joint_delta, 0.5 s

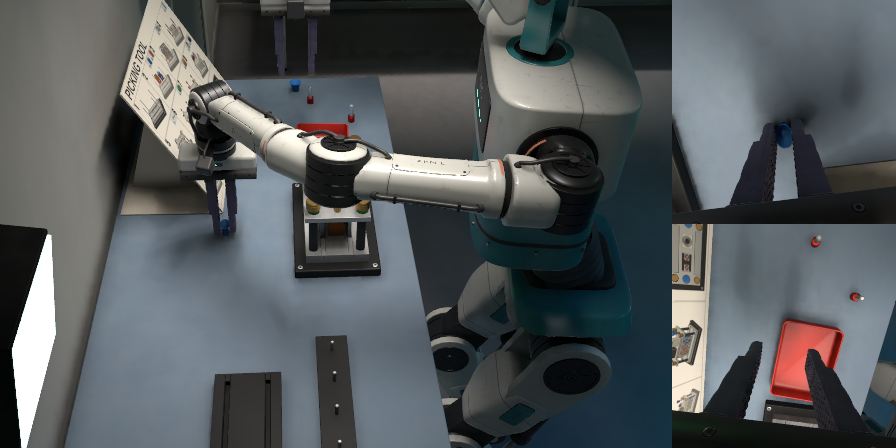R joints 109 50 -93 92 103 -101 -55, 480 -280 178, 0 0 -100, -99 -14 0, 48. L joints 93 4 -101 52 100 -83 -35, 576 34 26, 0 0 -100, 99 14 0, 17. Torso joints 330. Base. Camera 301 1118 981, 5 -76 -65, -100 -8 2

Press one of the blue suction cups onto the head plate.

L620596527702560436603484 B500500500
